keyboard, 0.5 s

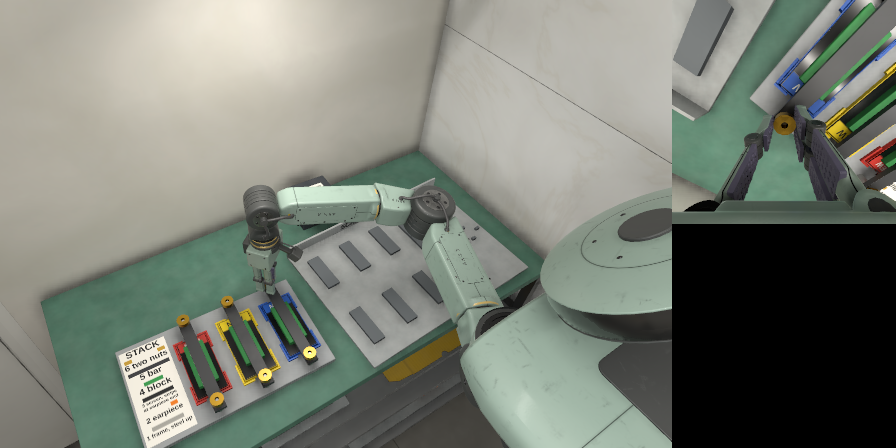R -122 953 697, 0 100 0, -30 0 -96, 26. Base. Camera 1021, 3 73 68, 100 -4 0

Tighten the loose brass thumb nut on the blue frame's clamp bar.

> e46 x2
